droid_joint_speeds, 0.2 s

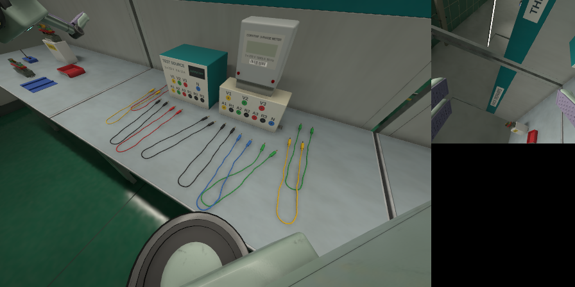R joints -111 108 47 126 -81 -19 22, 662 116 491, 96 -26 14, 3 -37 -93, 120. Torso joints 597. Base. Head -20 50. Camera 229 -26 483, 61 -22 -76, -34 -94 0

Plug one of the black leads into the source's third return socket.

[0.02, -0.05, -0.10, 0.00, -0.85, -0.82, -0.86, 0.00, -0.005, 0.000, 0.000, 0.00, 0.00, 0.00]
